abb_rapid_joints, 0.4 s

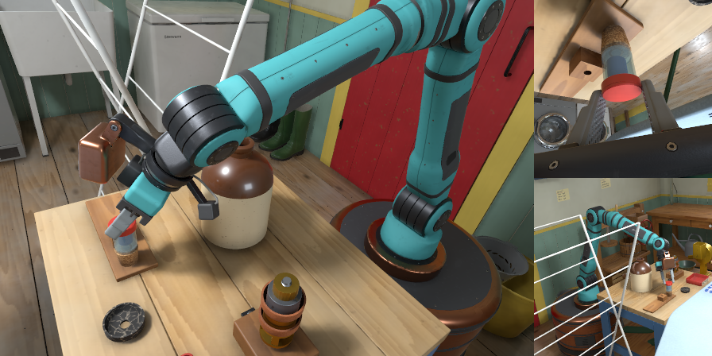R joints -3 17 92 -31 46 57, 915 -43 882, 47 -35 -81, 60 80 1, 41. Camera 975 408 1263, -49 -67 -56, -84 54 10
MoveAbsJ [-2.7,16.6,91.9,-30.8,46.2,56.8], vmax, fine, tool0;
g_MoveTo 41.0;

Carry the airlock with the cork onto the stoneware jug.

MoveAbsJ [-2.6,17.2,92.1,-30.9,46.2,56.8], vmax, fine, tool0;
g_MoveTo 31.2;
